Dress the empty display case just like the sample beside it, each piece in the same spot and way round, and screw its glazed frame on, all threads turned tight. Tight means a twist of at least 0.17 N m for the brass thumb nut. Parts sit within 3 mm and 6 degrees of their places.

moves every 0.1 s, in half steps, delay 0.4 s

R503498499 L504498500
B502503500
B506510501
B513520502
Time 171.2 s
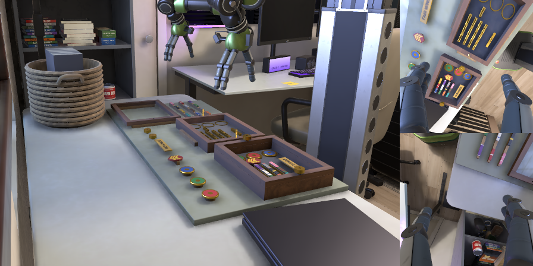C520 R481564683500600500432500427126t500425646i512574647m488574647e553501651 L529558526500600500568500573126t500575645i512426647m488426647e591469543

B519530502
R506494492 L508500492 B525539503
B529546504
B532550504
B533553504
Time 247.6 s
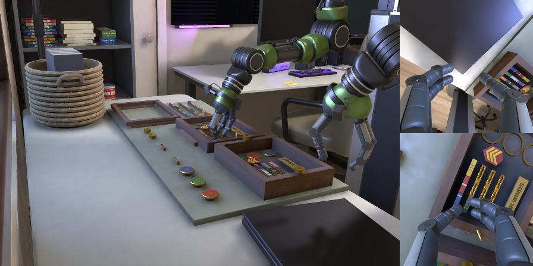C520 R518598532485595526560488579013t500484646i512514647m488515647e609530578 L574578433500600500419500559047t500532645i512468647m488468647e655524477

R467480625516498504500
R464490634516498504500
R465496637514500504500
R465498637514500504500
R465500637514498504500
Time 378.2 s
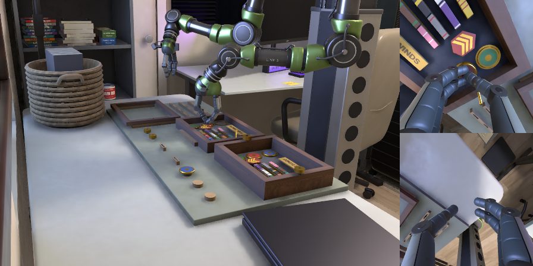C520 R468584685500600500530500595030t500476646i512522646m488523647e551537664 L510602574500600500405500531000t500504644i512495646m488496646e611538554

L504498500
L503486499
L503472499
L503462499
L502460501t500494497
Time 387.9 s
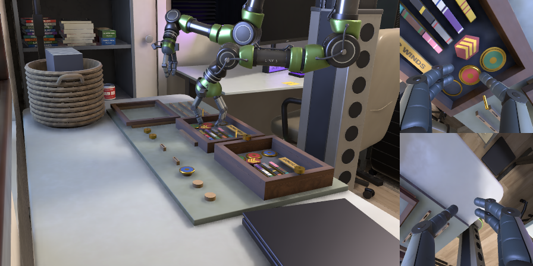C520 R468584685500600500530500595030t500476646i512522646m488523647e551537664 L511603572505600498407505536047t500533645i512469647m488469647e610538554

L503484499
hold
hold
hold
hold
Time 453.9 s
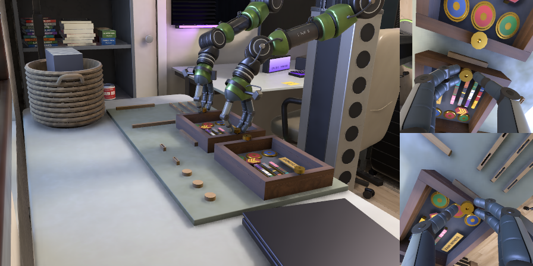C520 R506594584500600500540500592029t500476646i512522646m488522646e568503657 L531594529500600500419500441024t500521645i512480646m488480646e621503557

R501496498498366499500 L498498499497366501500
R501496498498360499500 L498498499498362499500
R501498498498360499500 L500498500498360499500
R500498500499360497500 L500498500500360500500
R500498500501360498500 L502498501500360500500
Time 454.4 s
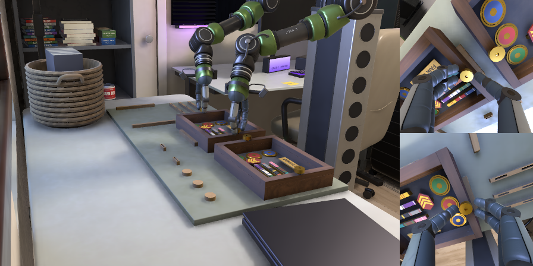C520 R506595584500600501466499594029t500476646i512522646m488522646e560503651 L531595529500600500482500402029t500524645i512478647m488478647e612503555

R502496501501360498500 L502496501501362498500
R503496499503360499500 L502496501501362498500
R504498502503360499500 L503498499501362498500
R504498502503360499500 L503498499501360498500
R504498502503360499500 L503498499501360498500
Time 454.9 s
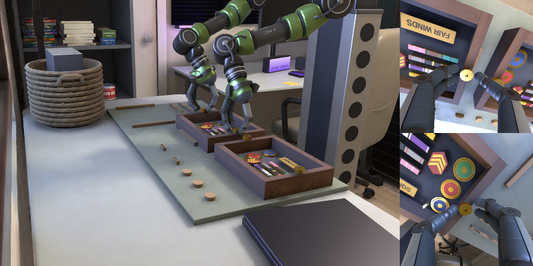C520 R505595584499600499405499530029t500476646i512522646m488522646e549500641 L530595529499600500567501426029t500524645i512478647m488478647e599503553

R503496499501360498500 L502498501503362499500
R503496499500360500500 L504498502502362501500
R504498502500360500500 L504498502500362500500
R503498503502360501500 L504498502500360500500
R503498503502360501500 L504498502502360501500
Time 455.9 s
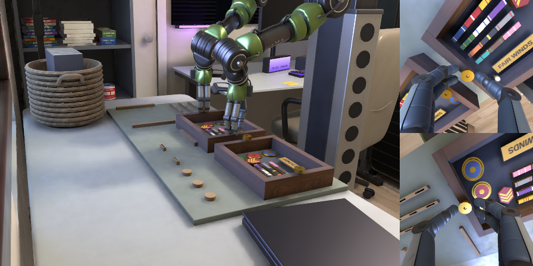C520 R506594583500600499517499401029t500476646i512522646m488522646e549498630 L530595528500600499536501593029t500524645i512477647m488478647e594502547

R503498503499360502500 L503498503500360500500
R501500503499360502500t500503500i500499500m500498500 L501498503499362502500t500498500i500502500m500502500
R501500503499370502500t500505500i500496500m500496500 L501498503499372502500t500496500i500505500m500505500
R501500503497384501500t500505500m500496500 L501498503499384502500t500496500
R499498502497400501500t500505500i500496500m500496500 L499498502498400504500t500496500i500505500m500505500
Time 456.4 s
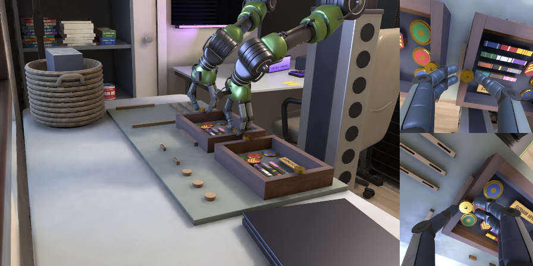C520 R506594583501600500593499463029t500476646i512522646m488522646e560502643 L531595528501600500440501580029t500524645i512477647m488478647e607503553

R497498501497432501500t500500499i500496500m500496500 L497498501498432504500t500501500i500505500m500505500
Rt500500499i500496500m500496500 L499498502498464504500t500501500i500505500m500505500
R500498500499486502500i500496500m500496500 Li500505500m500505500
Ri500496500m500501500 Lt500497499i500502499m500502499
Rt500502499i500499499m500498499 Lt500493498i500504498m500504498
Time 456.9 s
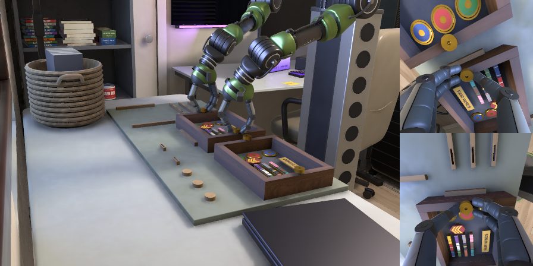C520 R506595584501600501588499548021t500480646i512518646m488518646e567503656 L531595529501600500400501506021t500520646i512483647m488483647e619503559

Rt500506498i500497498m500496498 Lt500489497i500507497m500507497
R501500503500518500500t500504499i500498499m500496499 L502498501500518500500t500489497m500508497
R502500501500548500500t500504499i500497499m500496499 L502498501501548498500i500508497m500509497
R502498501500578500500t500504499i500495499m500495499 L502498501500576500500t500491497
R502498501500602500500t500505498m500494498 L502498501500602500500
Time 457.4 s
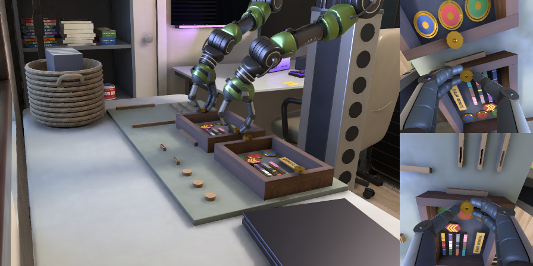C520 R506594584500600500583500556019t500480645i512516646m488516647e568503657 L531595529500600500400500496017t500520645i512486646m488485647e621503559

R502498501499620502500t500506499 L502498501499620502500t500490496
R500498500499632502500m500496499 L500498500502632501500m500507497
R500498500501638503500i500498499m500497499 L502498501502638501500
R500498500501642503500t500507498i500497499m500496499 L502498501503640499500
R501498498502642501500t500507497i500496498m500495498 L502498501503640499500
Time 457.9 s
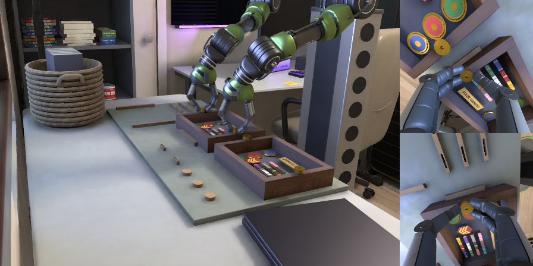C520 R506595584501600500599499514016t500482644i512514646m488514646e566503654 L531595529501600499408501540015t500519645i512487646m488487646e617503558

R501498498500640500500t500508497i500494498m500494498 L502498501501640498500
R501498498501640498500 L502496501501640498500
R501498498501640498500 L503496499501640498500
R501496498501642498500 L503496499501640498500
R501496498501640498500 L503496499499640497500
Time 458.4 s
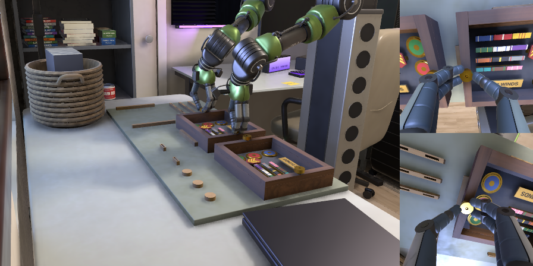C520 R506595584500600499565500424015t500482645i512515646m488514646e558501640 L530595529499600499484501599015t500519645i512487646m488487646e604503551

R501496498500640500500 L501496498499640497500
R501498498498640499500 L501498498497640497500
R501498498498642499500 L501496498497640497500
R499498497496642498500 L501496498496640498500
R499498497496642498500 L501496498498640499500
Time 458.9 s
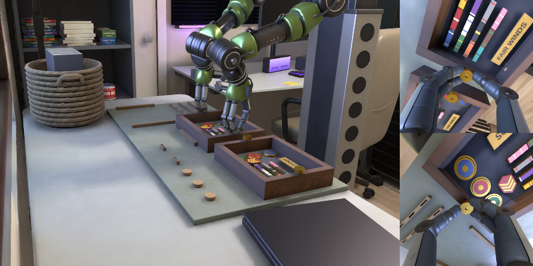C520 R506595584499600500460500408015t500482645i512514646m488514646e545496627 L530595529498600500582501558015t500519645i512487646m488487646e590501547

R499496497496642498500 L501496498498640499500
R499496497498642499500 L501496498498640499500t500491497i500505498m500506498
R499498497497642501500 L501498498496640498500i500506498
R499498497497644501500 L501496498497640501500t500493498i500504499m500505499
R498496499496644500500 L502496501497640501500t500494498
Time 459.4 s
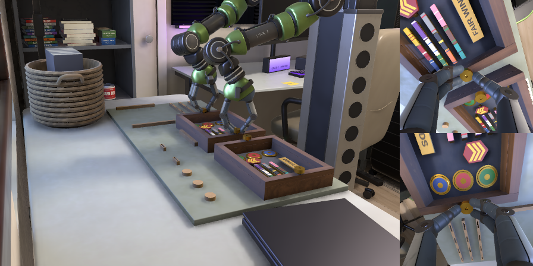C520 R506595584499600501401499486015t500482645i512514646m488514646e544498634 L531595529499600501592501461015t500519645i512487646m488487646e591502551

R498496499496644500500 L502498501497640501500i500505498m500505498
R498496499497642503500 L502498501498640499500i500506498
R498496499497642503500 L502498501498640499500
R500496500497634503500 L502498501497630501500t500493498i500507498m500506498
R499498502497622503500 L504498502499620502500t500492497i500508497m500507497
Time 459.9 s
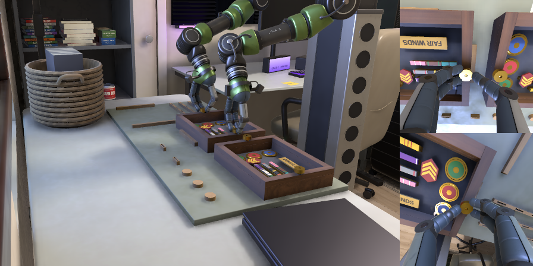C520 R506595584500600502429499570015t500482645i512514646m488514646e552501644 L530595529500600501525501403015t500518645i512486647m488486647e603503553

R499498502497606503500t500507498i500497499m500496499 L504498502499604502500t500493498i500506498m500506498
R500496500496574505500t500502499i500499499m500499499 L503498499499572502500t500498499i500502499m500502499
Rt500499500i500501500m500501500 Lt500501500i500499500m500499500
R500498500t500498500i500502500m500502500 Lt500502500i500497500m500497500
Rt500497500i500503500m500503500 Lt500503500i500496500m500497500
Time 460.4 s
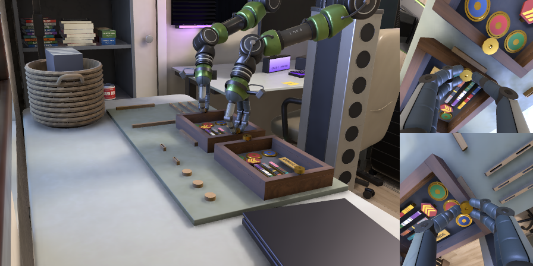C520 R506595584501600502524498597015t500482645i512514646m488513646e566503655 L530595529501600500430501429015t500518645i512486646m488487646e619503556

Rt500497500i500504500m500504500 L502500501t500504500i500496500m500496500
R500498500 Lt500503500
Rt500499500i500504500m500505500 Lt500501500i500496500m500495500
R502498501500494500500i500503500 L501500503502494501500
R501500503500466500500i500503500 L503500503502466501500i500497500
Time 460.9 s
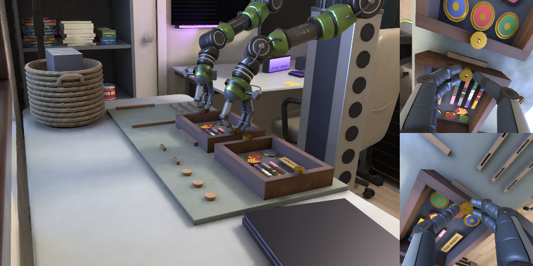C520 R506595584500600500540500592020t500479645i512516646m488516646e568503657 L530594529500600499419500441021t500521645i512483646m488483647e621503557

R501500503500434500500t500499500 L503498503500434500500t500500501
R500498500500406500500i500502501 L502498501499406502500t500501501m500499500
R501498498498386499500 L498498499497386501500
R499498497498372499500m500501500 L498498499497372501500
R499498497498364499500 L498498499498364499500
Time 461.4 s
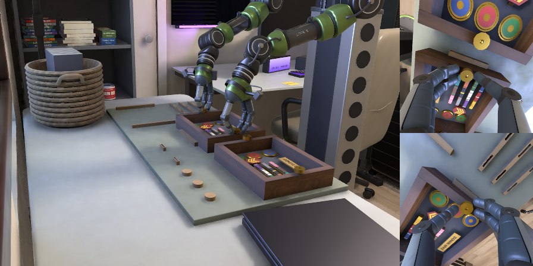C520 R506595584500600501525499597027t500477645i512521646m488522646e567503656 L531595529501600501430501429028t500523645i512478647m488478647e620503556

R499496497498360499500 L500498500498362499500
R503496499501358498500 L500498500498360499500
R502498501501358498500 L502498501500360500500
R502498501501360498500 L502498501500360500500
R502498501501360498500 L502496501501360498500
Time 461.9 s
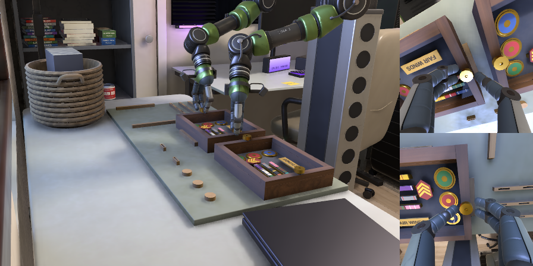C520 R506595584499600500448499585029t500476645i512523647m488522646e559503650 L530595529500600500502500400029t500524646i512478647m488478647e611503554

R504496502503360499500 L502496501501362498500
R504496502503360499500 L502498501501362498500
R502498501503360499500 L503498499501362498500
R503498499503360499500 L503498499503360499500
R504498500502360501500 L503496499502360501500
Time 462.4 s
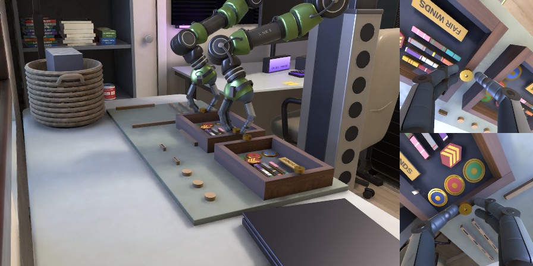C520 R505595584499600499400499499029t500476645i512523647m488523646e546499637 L530595529499600499586501450029t500524646i512478647m488478647e594502552

R504496502502360501500 L504498502500362500500
R503498503502360501500 L504498502500362500500
R503498503502360501500 L504498502502362501500
R501498503502360501500 L502498501502360501500
R501498503502360501500 L501498503502360501500
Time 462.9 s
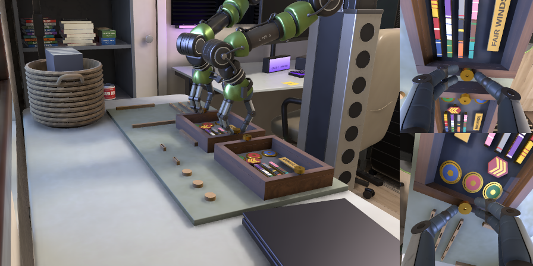C520 R506595584500600499458499409029t500476645i512523647m488523646e545496628 L530595528499600499583501555029t500524646i512478647m488478647e589501547

R501498503502360501500 L501498503502360501500
R503498503502360501500 L503498503502360501500
R503498503500360500500 L503498503502362501500
R503498503499360502500 L503498503500362500500
R501498503499360502500 L501498503499362502500
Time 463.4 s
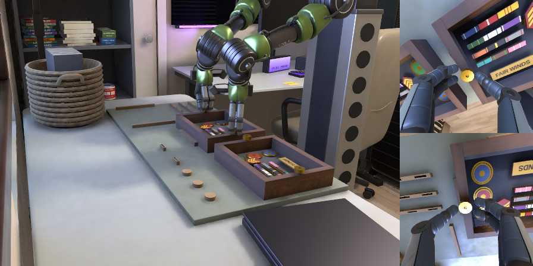C520 R506595583500600500546499411029t500476645i512523647m488523646e553499633 L530595528500600499507501600029t500524646i512478647m488478647e597503548

R501498503499366502500t500504501i500494500m500496501 L501498503499366502500t500494500i500505500m500505500
R501498503497378501500 L501498503499378502500
R501500503497390501500t500504500m500495500 L502498501499390502500t500494500i500505500m500505500
R497498501497414501500t500503500i500494500m500494500 L501498503498414504500t500500499i500505500m500505500
R497498501497448503500t500501500i500494500m500494500 L499498502498448504500i500505500m500505500
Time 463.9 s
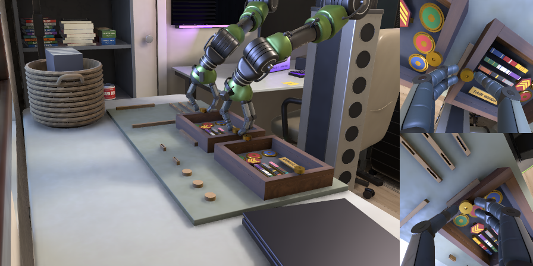C520 R506595584501600501600499493029t500476645i512523647m488522646e563503648 L531595528501600500419501559029t500524646i512478647m488478647e612503556

Ri500494500m500494500 Li500505500m500505500
Rt500503499i500498499m500498499 Li500501500m500505500
R500500500500498500500t500507498i500496498m500496498 Lt500499500i500501500m500501500
R500500500t500511496i500493497m500493497 Lt500495498i500504498m500503498
Rt500512495i500491496m500492496 Lt500492497i500507497m500505497
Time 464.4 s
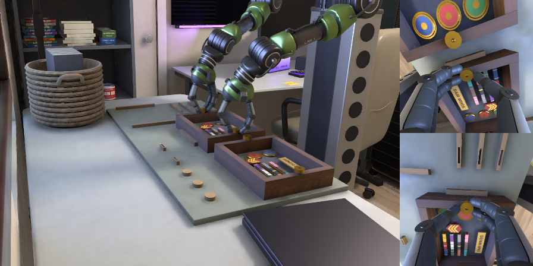C520 R506595584500600500583500556018t500480646i512515648m488516647e568503657 L531595529500600500400500497019t500521645i512485647m488485647e621503559

Rt500511496m500491497
Ri500491497 Lt500493498
R502498501500518500500t500516494i500486495m500486495 L502498501498516499500t500490497i500509497m500509497
R504498502500548500500t500522490i500482492m500482492 L503498499498548499500t500486495i500513495m500512495
R502498501500576500500i500482492m500482492 L502498501500576500500t500485495
